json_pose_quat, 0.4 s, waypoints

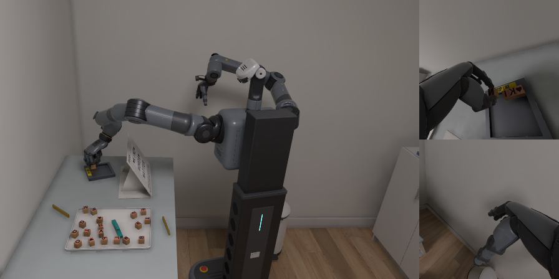R 498 86 331, 0 0 -100, 100 0 0, 96, tips 17 -13 122, 29 106 123, 6 107 125, -18 107 121. L 350 679 65, 0 1 -100, 42 -91 -1, 7, tips 16 -30 123, 25 -62 124, 6 -45 64, -14 -42 56. Base. Camera -1256 693 959, 85 -32 -42, -32 -94 8
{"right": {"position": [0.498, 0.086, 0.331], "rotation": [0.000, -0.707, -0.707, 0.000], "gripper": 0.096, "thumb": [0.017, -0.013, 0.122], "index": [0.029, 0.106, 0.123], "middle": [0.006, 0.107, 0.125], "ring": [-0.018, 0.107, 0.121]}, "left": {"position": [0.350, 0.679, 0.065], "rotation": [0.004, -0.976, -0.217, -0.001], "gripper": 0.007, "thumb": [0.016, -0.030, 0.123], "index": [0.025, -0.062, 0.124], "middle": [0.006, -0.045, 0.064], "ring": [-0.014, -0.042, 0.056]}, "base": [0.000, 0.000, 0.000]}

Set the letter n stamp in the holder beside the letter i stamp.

{"right": {"position": [0.498, 0.085, 0.331]}, "left": {"position": [0.350, 0.677, 0.053], "rotation": [0.011, -0.979, -0.202, -0.004], "gripper": 0.000, "thumb": [0.019, -0.039, 0.120], "index": [0.024, -0.055, 0.122], "middle": [0.006, -0.044, 0.065], "ring": [-0.013, -0.042, 0.056]}}
